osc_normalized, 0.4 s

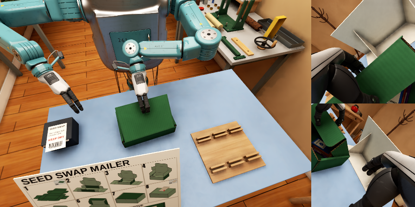R 452 -260 182, 17 12 -98, 80 56 21, 91, tips 15 -6 124, 21 99 125, 4 100 126. L 487 10 150, 24 4 -97, -96 -16 -24, 56, tips 15 -11 125, 21 -81 125, 4 -82 125. Base. Camera 844 7 667, -56 9 -82, 16 99 0

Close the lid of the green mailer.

[0.000, 0.000, 0.000, 0.000, 0.000, 0.000, -0.90, 0.000, 0.000, 0.000, 0.000, 0.000, 0.000, 0.000, 0.000, 0.000, -0.032, -0.003, -0.168, 0.017, -0.124, -0.001, 0.17, 0.000, 0.006, 0.001, 0.000, -0.008, 0.000, 0.000, 0.000, 0.000, 0.000, 0.000, 0.000]
